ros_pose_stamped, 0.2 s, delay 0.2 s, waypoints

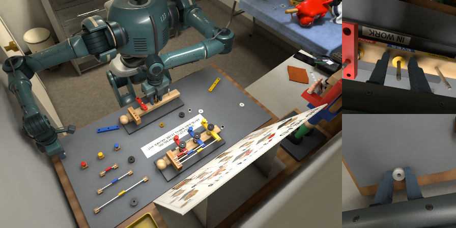R 289 -547 884, 0 0 -100, 100 0 0, 21. L 300 -101 929, 1 0 -100, 0 100 0, 34. Base. Camera 857 -430 1699, -48 36 -80, 58 82 2
right_pose: {position: {x: 0.2888, y: -0.5471, z: 0.8840}, orientation: {x: 0.707, y: 0.708, z: 0.001, w: 0.001}}
right_gripper: {position: 0.0209}
left_pose: {position: {x: 0.3000, y: -0.1007, z: 0.9292}, orientation: {x: 0.001, y: 1.000, z: 0.000, w: 0.003}}
left_gripper: {position: 0.0339}
base: {forward: 0.0000, left: 0.0000, turn_left: 0.000}

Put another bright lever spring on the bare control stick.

right_pose: {position: {x: 0.2913, y: -0.5031, z: 0.9193}, orientation: {x: 0.646, y: 0.763, z: 0.002, w: 0.001}}
right_gripper: {position: 0.0000}
left_pose: {position: {x: 0.3014, y: -0.1005, z: 0.9812}, orientation: {x: 0.002, y: 1.000, z: 0.004, w: 0.001}}
base: {forward: -0.0006, left: 0.0001, turn_left: 0.000}
